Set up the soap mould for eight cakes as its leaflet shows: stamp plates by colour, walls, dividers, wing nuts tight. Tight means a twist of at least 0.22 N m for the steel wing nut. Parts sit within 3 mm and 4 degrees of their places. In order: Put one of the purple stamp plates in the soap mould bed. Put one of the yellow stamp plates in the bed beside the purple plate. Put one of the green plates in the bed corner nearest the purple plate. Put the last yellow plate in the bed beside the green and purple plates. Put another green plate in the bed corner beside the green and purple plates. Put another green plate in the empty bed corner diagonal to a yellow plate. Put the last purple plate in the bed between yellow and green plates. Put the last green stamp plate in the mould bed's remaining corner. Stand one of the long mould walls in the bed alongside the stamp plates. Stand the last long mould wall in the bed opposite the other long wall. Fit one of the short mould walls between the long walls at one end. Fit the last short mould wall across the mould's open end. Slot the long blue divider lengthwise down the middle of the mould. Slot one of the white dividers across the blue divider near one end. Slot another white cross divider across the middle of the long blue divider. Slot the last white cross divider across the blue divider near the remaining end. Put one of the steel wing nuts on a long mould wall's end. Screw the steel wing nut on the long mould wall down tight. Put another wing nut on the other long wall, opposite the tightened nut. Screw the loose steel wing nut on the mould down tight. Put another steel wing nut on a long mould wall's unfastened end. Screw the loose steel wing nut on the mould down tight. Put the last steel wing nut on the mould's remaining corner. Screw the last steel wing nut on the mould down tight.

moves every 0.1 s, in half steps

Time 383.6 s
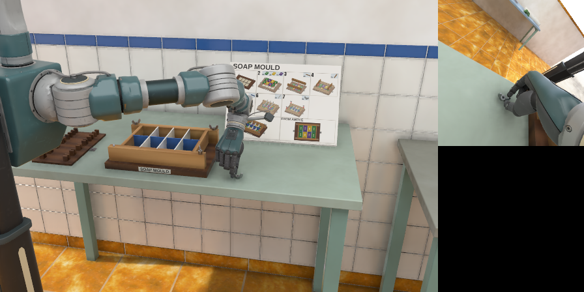C525 R510662553497600491467490406001t515535624i516558626m507543575r490540566l479539560e498578515

Rt500504500i500495500
Rt500504500i500495500
Rt499504500i500495500
Rt500502500i501497500
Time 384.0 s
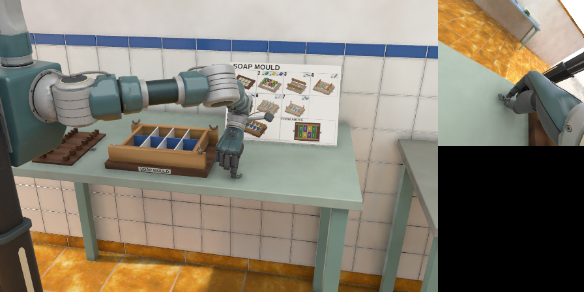C525 R510662553497600491467491406000t515538625i516554626m507543575r490540566l479539560e498578514

Rt501509497i502489496m500500498r500500499l500500499
Rt503519492i504481491m500500497r500500497l501500497
Rt504526488i505475487m500500497
R496496499i505477488m500500497r500500497l501501497
